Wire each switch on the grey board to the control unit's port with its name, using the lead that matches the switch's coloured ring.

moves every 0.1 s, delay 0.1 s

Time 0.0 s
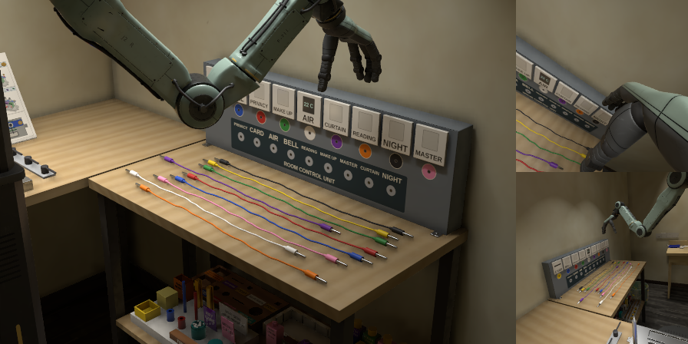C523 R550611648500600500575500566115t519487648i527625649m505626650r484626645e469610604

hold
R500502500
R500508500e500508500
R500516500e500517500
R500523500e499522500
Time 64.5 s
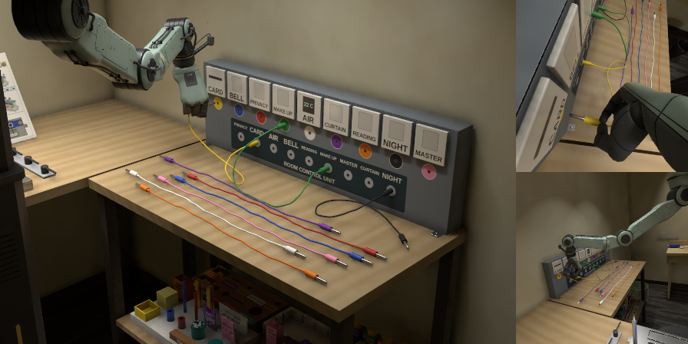C523 R453669764488581557535557426000t522545628i525563631m508554576r487552568e425610670

Rt501505498i501495497
hold
hold
hold
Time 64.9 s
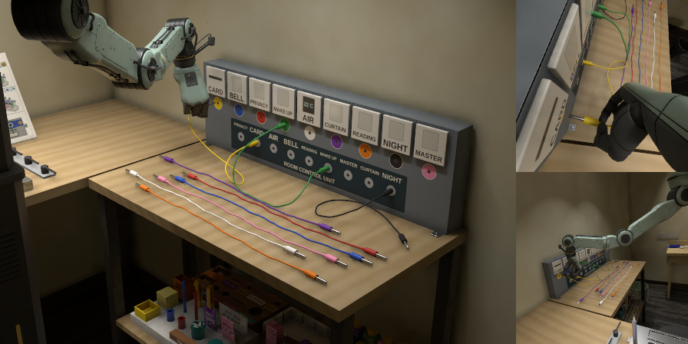C523 R453668764488581557535557426000t522545629i525564631m508554576r487552567e425610670

R504501503498494502500
R507502506496490505500
R508500507497493504500i501494497
R507500505t501506497i501493496
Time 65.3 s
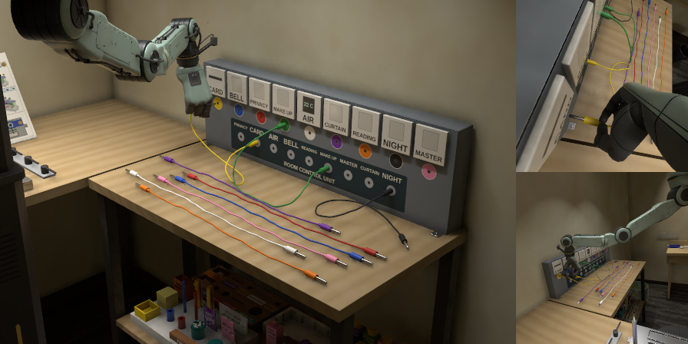C523 R455669766480583553540556427000t522545629i525564631m508554576r487552567e429600674

R505500504i501494497
R504499504t501505498
hold
hold
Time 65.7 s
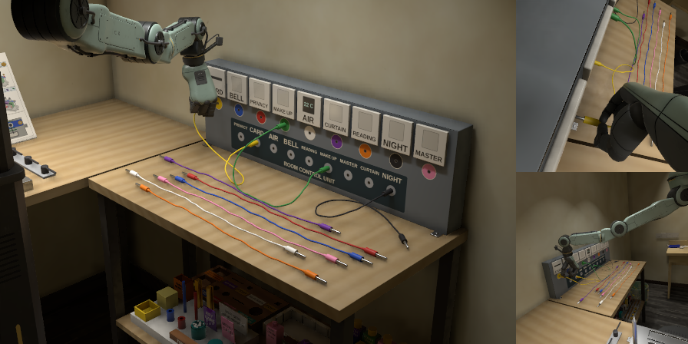C523 R457669768479583552540556427000t521545629i525564631m508554576r487552567e430594676

hold
R500500500
hold
hold
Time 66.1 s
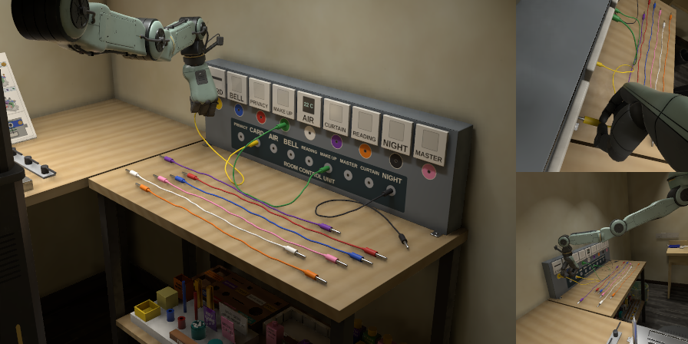C523 R457669768479583552540556427000t521545629i525564631m508554576r487552567e430593676

R503500503503499498500t501506497
R506499506505498495500t502508496i502492495
R508499507505499494500t502509496i502491495
R508498508506499494500t502510495i502489494
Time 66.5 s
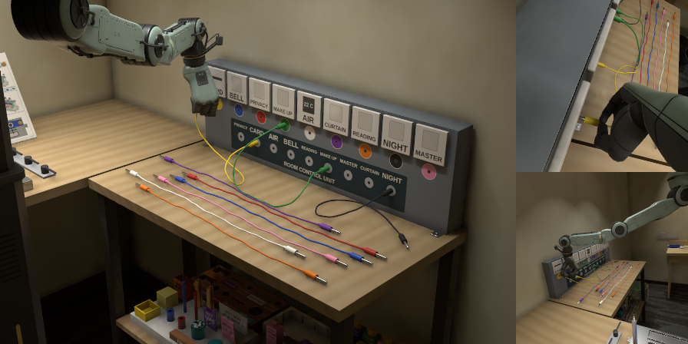C523 R459669770482581555544557431000t521545629i525564631m508554576r487552567e429599674

R507499507505499495500t502512494i502488493
R508499508t503513493i503486491
R509499509502500498500t503514492i503485490
R509499508502499498500t504516491i504484489
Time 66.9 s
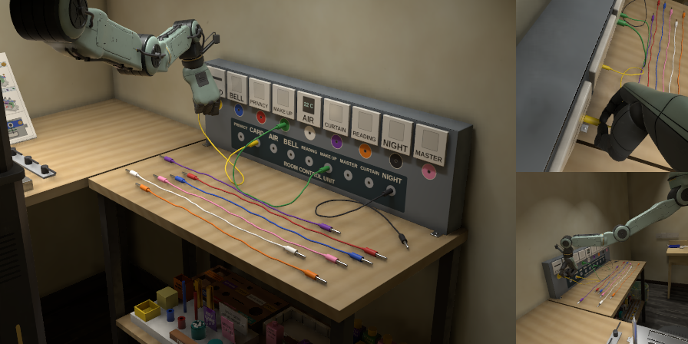C523 R460669771486579559548558434000t521546629i525564631m508554576r487552567e428602673

R508498507502499498500t503516491
R508498508503500498500
R509498509
hold
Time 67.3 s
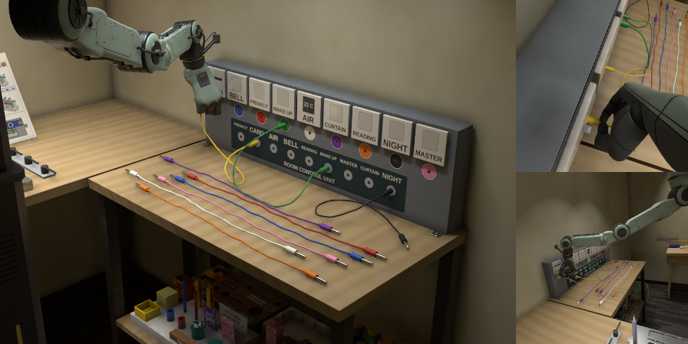C523 R461669773487578561549558435000t521546628i525564631m508554576r487552567e428601674

hold
R504498504t503515492i503484490
R501498499t503509495i502490494m500500503r500499503
R496495495t502497499i500504498m500499507r500497507
